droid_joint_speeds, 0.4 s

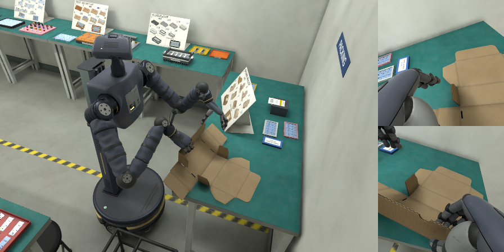R joints 44 30 -57 132 25 -95 86, 447 -31 931, 5 37 -93, 99 -12 0, 20, tips 15 29 125, 21 64 126, 4 64 126, -12 63 122, -28 66 109. L joints 38 13 -16 116 25 -107 44, 549 122 990, 0 -35 -94, -99 -12 5, 96, tips 15 16 121, 21 -106 124, 4 -110 123, -12 -111 119, -29 -109 99. Torso joints 673. Base. Camera 773 -1026 1956, -23 73 -65, 94 34 5

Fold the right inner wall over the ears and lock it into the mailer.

[-0.02, 0.01, -0.01, -0.01, -0.02, 0.03, 0.00, 0.94, 0.000, 0.010, 0.001, 0.000, -0.014, 0.001, 0.000, -0.010, 0.000, 0.000, -0.006, 0.000, 0.000, -0.007, 0.000, 0.00, 0.00, 0.00, 0.00, 0.00, 0.00, 0.00, 0.00, 0.000, 0.000, 0.000, 0.000, 0.000, 0.000, 0.000, 0.000, 0.000, 0.000, 0.000, 0.000, 0.000, 0.000, 0.000, 0.000, 0.000, 0.000, 0.000]
